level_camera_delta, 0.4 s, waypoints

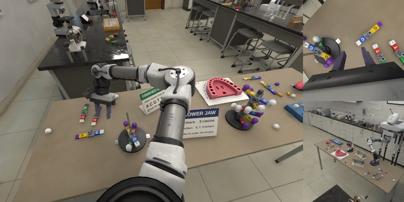R -244 533 417, -10 91 -39, -96 1 27, 47. Base. Head -13 46. Camera 656, 0 72 70, 100 0 0

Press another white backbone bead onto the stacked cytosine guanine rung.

R348508490494548503500 B500500500 E500500
